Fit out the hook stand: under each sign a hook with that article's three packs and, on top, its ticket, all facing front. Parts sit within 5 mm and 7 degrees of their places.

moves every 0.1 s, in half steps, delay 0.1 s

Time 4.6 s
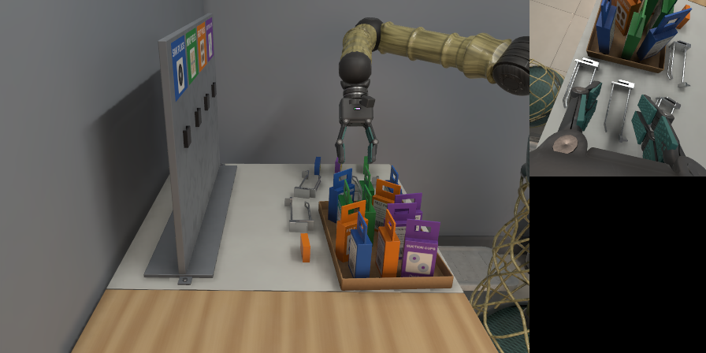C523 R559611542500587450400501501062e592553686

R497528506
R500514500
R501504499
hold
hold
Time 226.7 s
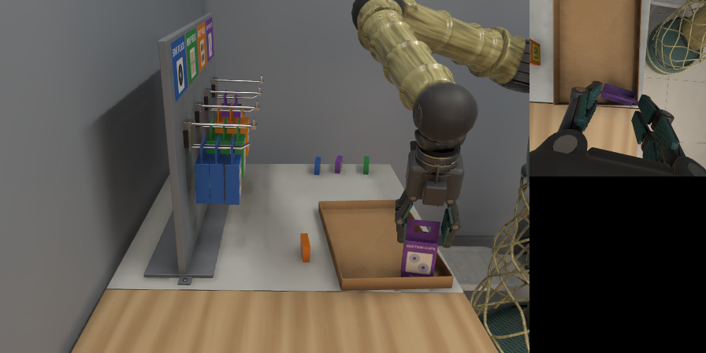C523 R572603437506597524598500478062e566521540

hold
hold
hold
R500498500
hold
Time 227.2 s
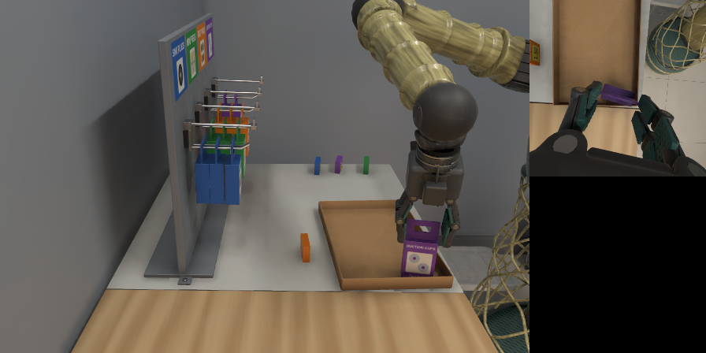C523 R572603437506597524598500478055e566521541

hold
hold
R500478500
R499454501500502500500
R495432512500514500500e502470521
R488426527500528500500e497466538
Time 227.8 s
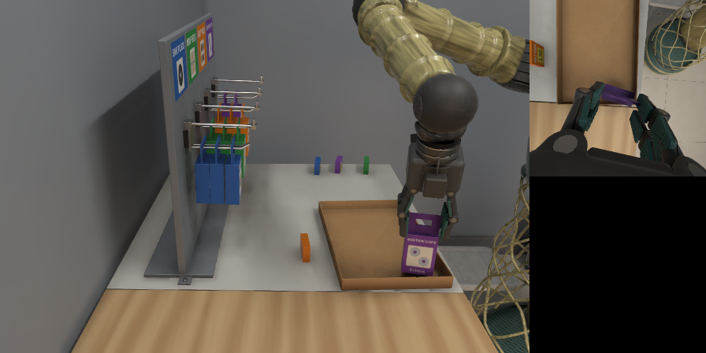C523 R572596438506597524597500476055e566517543

R478444548500550500500e488470560
R470468562500568500500e482476579
R465482574500580500500e480480593
R462484579501584499500e482480603
R462484579501586499500e486480607
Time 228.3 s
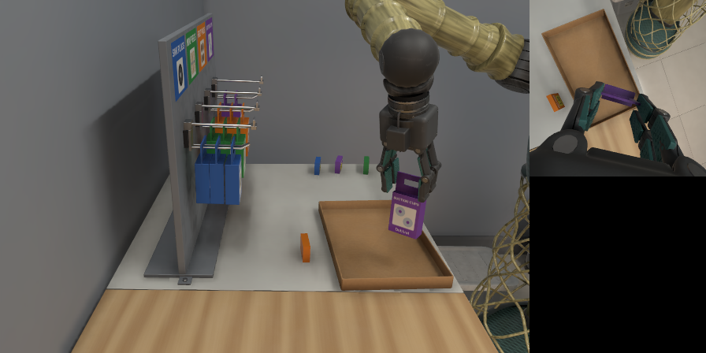C523 R565586451517597518573500432055e563511559

R462486579500586500500e490480608
R464486578501584501500e497480609
R462484577501586499500e503480609
R462484577501586499500e509480609
R462486577501584501500e514480606
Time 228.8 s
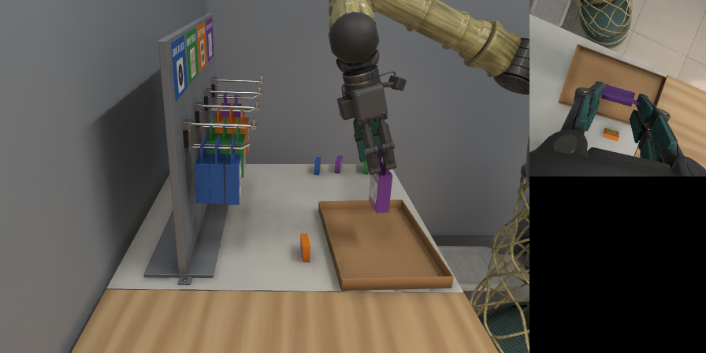C523 R554581475525597497492499400055e563504596

R462486577501586501500e520480605
R462484577500586500500e525480602
R461484578500584500500e531480599
R461484578501584499500e535480592
R461484578503586500500e537478583
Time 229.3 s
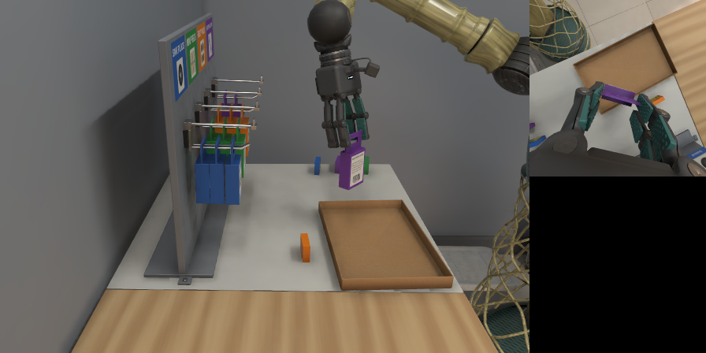C523 R544578497516597479422499438055e571499624

R461486578503586500500e541476579
R462486577501584501500e544476570
R461484578501584501500e545474560
R461484578501586501500e547468552
R461484578503586500500e547464541
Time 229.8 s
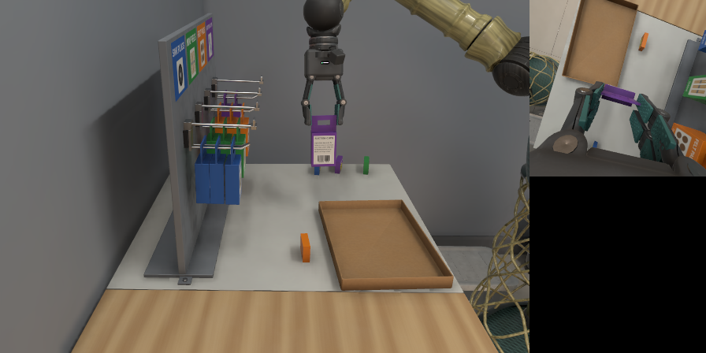C523 R533574519496596474401500515055e583493643

R461484578503586500500e548460531
R461484578501584501500e548456519
R461484581501586501500e547452511
R462484579503586500500e544448497
R463484575504582501500e539448484
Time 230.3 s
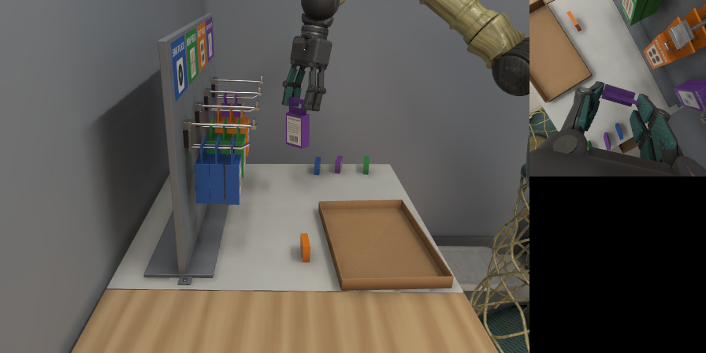C523 R522570541479596484443502582055e596482649

R465484571504578501500e534452477
R467486559503564500500e526460475
R471490546503550500500e516468474
R470494527503532500500e502482477
R474496511501514501500
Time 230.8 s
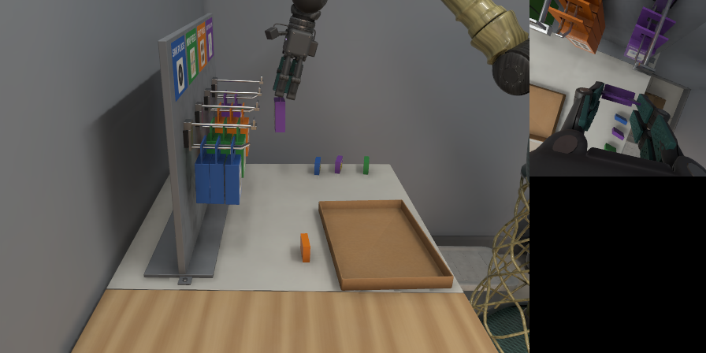C523 R513567558475597499501501600055e601473644

R483498504
hold
hold
hold
hold
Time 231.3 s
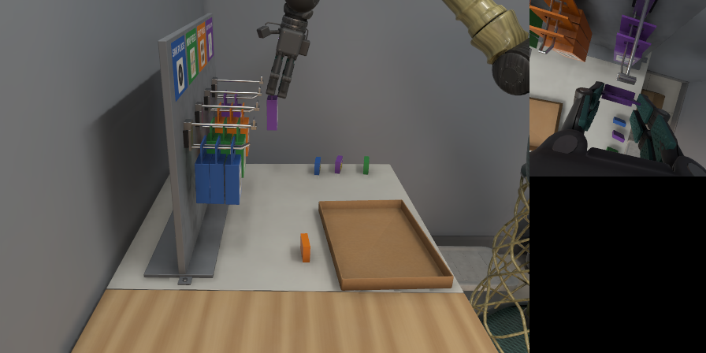C523 R510567559474597500504501600055e601473643

hold
R489506498504496501500
R476512497506494503500
R473512497
R476508500500498500500
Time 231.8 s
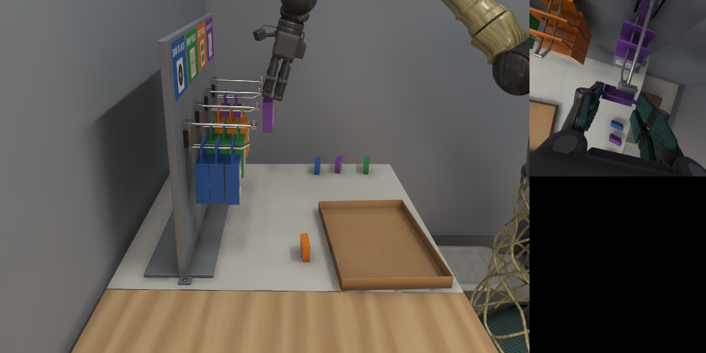C523 R507569558473596502501498600055e599473641

R479504499
R477502498e486512495
R474504498e486512495
R472508501e484512491
R470506500e483510489
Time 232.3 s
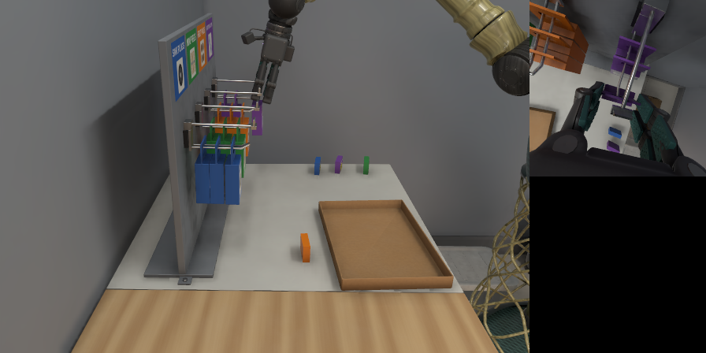C523 R499571559474596502501498600055e594477638

R469502498e484510488
R480504498e488508492
R490506499
hold
hold
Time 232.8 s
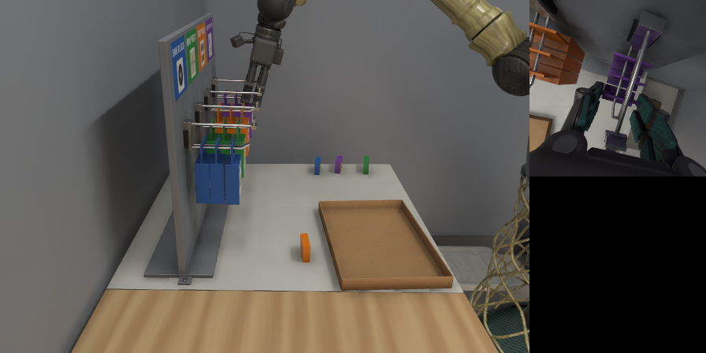C523 R494572559474596502501498600055e591479636

hold
hold
R500498500500500500507
hold
hold
hold
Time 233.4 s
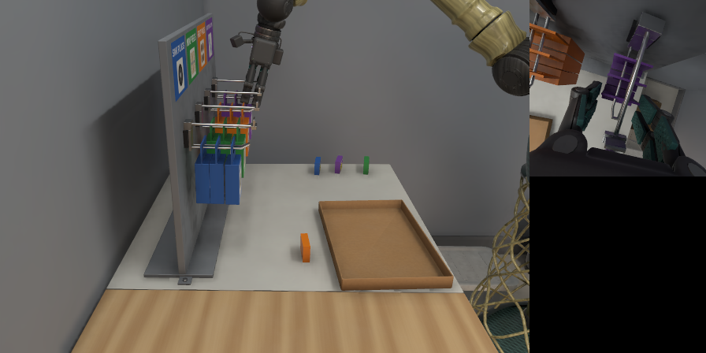C523 R494572559474596502501498600062e591479636

hold
hold
hold
hold
R523494499
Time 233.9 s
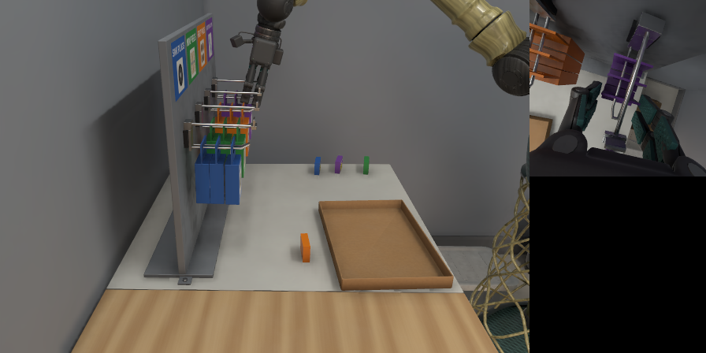C523 R494572559474596502501498600062e591479636

R547492499500498500467
R569498501501484499500e527496541
R582512508500468494500e525514564
R576536518501448490500e512544582
R568554524502432486500e497572589
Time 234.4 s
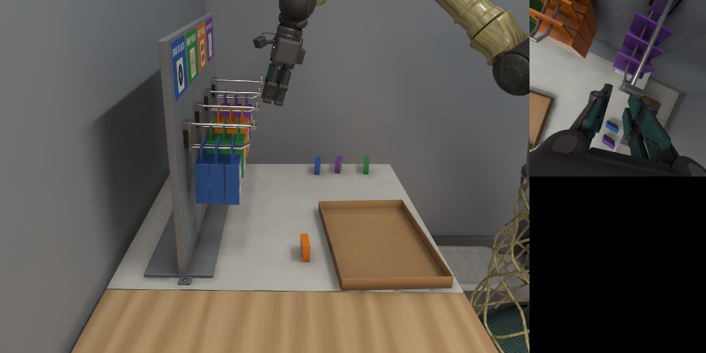C523 R511575561477597497477498597029e597481650

R565564527505422483500e489582583
R566566528508418483500e487582570
R568564527511418485500e490574556
R568564527511418488500e492564544
R562566527512422490500e491552533
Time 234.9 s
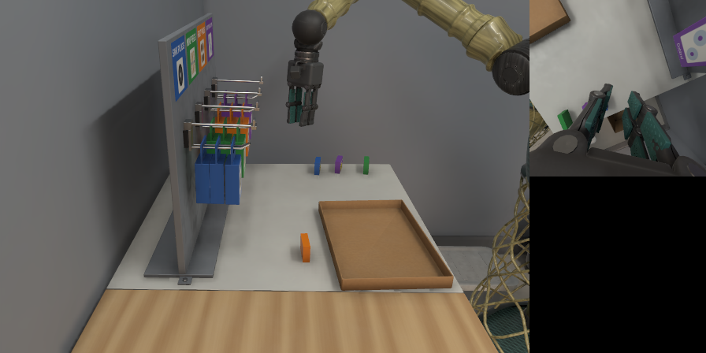C523 R529593568495600493416499554029e595501668

R555566526512430492500e491542522
R539568517510450495500e488532508
R524564509506472497500e486522498
R511550502503488497500e487516496
R504532501501496499500e490512496
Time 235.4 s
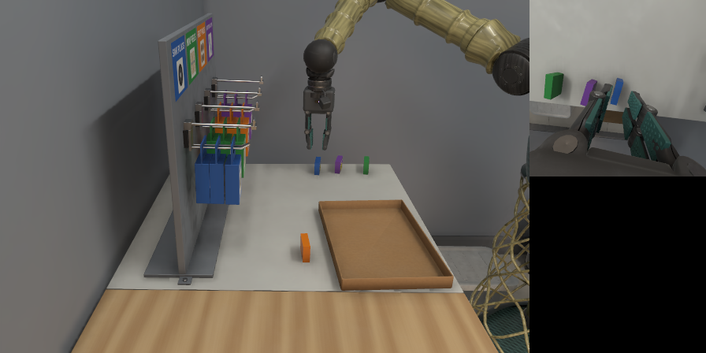C523 R538610572500600499401500516029e592510671

R503514500
hold
R501498499
hold
hold
R500514497
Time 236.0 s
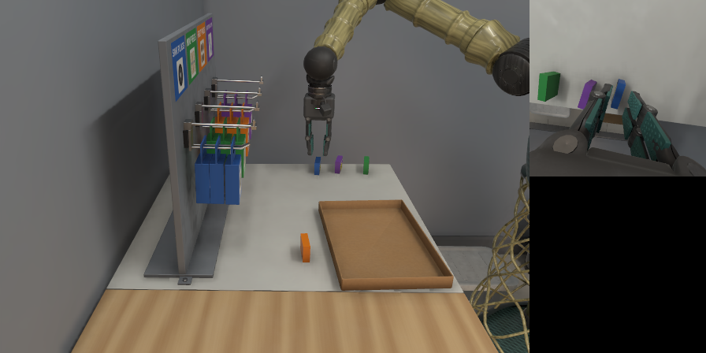C523 R538612572500600500401500516029e591511671

R501530496
R500538494
R500538497e486514492
R501534499e489516498
R503530500e491512498
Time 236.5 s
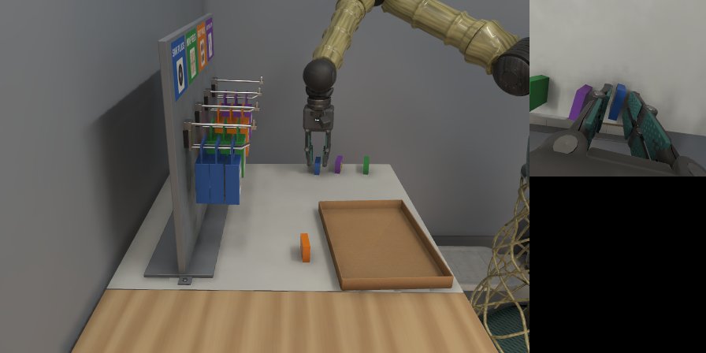C523 R538622571501600500401501516029e588513668

R500518500
hold
hold
R503498500499500501479
hold
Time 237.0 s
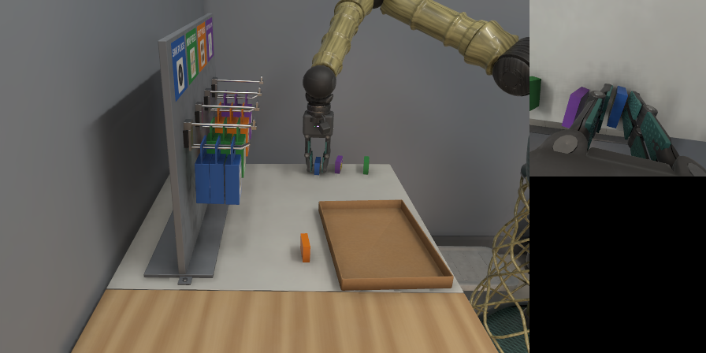C523 R538624571500600499401500516028e587514668

R501498499
hold
hold
hold
R500478497
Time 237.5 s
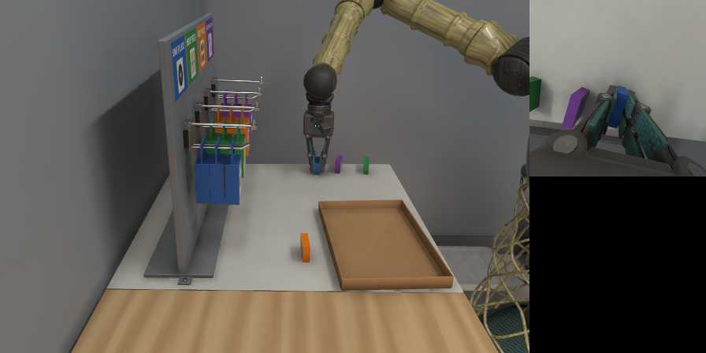C523 R538624571500600499401500516014e587514668

R498456490
R491442465e496466475
R483438438501498501500e482456446
R475438415e473448420
R472438401500496500500e469446406
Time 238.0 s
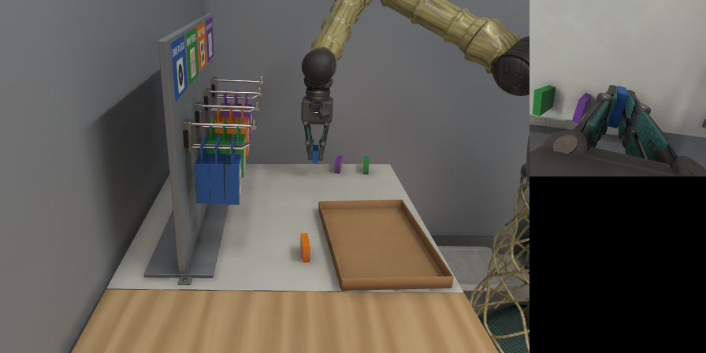C523 R535609559500600500401500515014e585503657

R472438395e471450405
R470438394499496501500e475458406
R470438394e479464407
R470438396499498501500e483468409
R470438396499496501500e486470409
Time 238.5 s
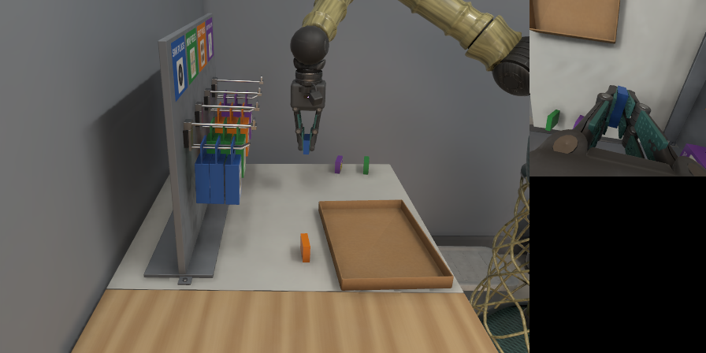C523 R526592531499600501401499512014e577492630

R472438395e488474407
R472438395499498501500e489478406
R470440396499496504500e492484408
R472440398e493488407
R472438395499498501500e495492403
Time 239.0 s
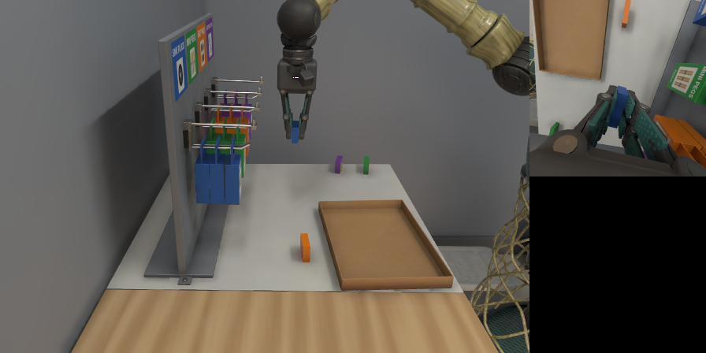C523 R518575502498600500400498509014e574486603

R472440395499496501500e497496400
R472440398e500500400
R472438398500498503500e503504397
R472440398500496503500e504510395
R472444401
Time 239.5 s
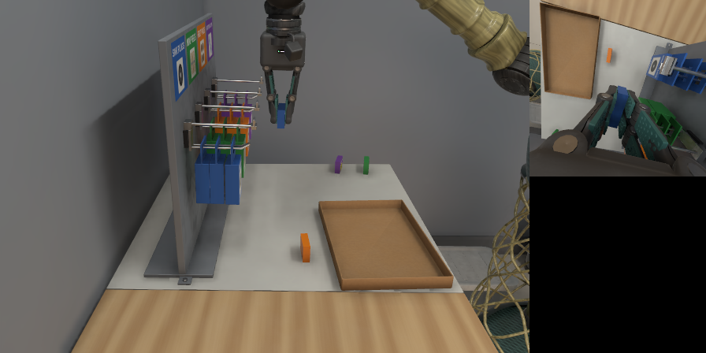C523 R509558473498600500400498506014e574487574

R474448408499498501500
R476456423
R478470441499498504500
R477490468
R478504488
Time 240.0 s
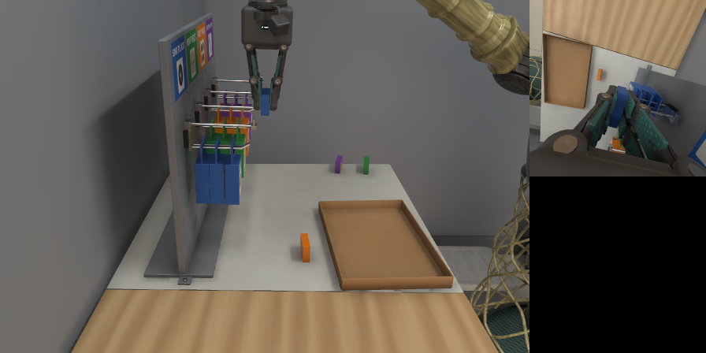C523 R502549455496600500400496504014e576493551

R486508498500500500500
hold
hold
hold
hold
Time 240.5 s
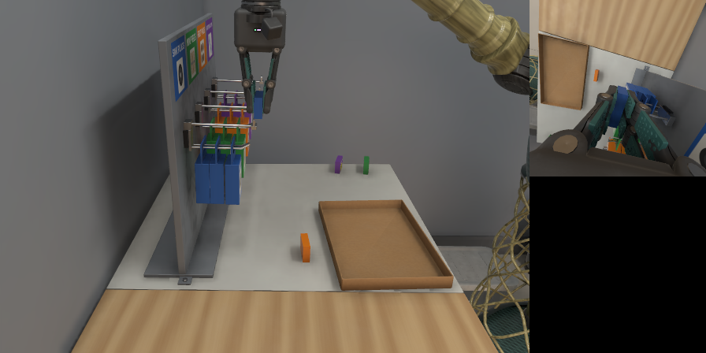C523 R501549454496600500400496504014e575494550

hold
hold
hold
R496500513494498500500
R491502527486496501500
R489504539482496499500
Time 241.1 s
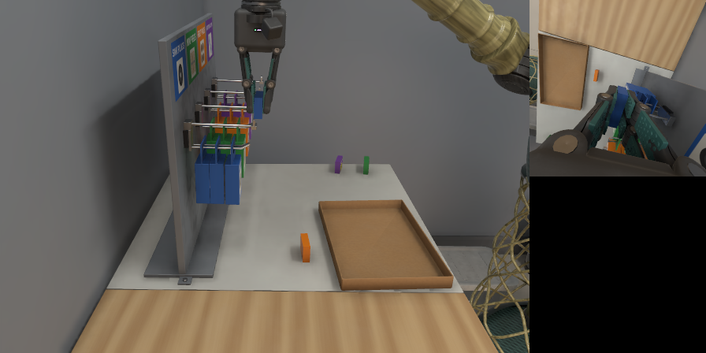C523 R500550456496600497400496503014e574493556

R490508537482498499500e478500577
R495512523487500499500
R499510510493500499500
R500508503
R500504500
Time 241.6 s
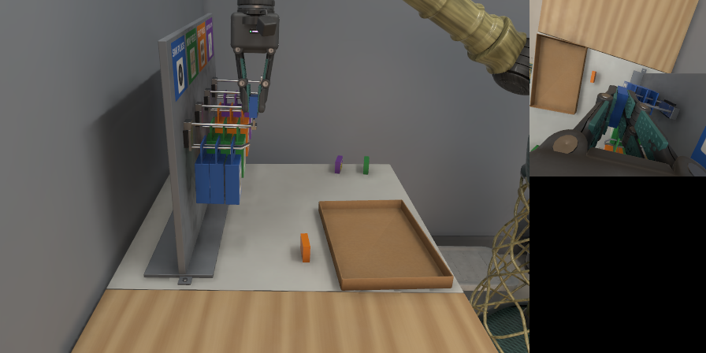C523 R498553462497599485400497502014e571493568

R500502497
R500502494503500500500
R500504494507500501500
R500506494510500501500
R498510496514500502500
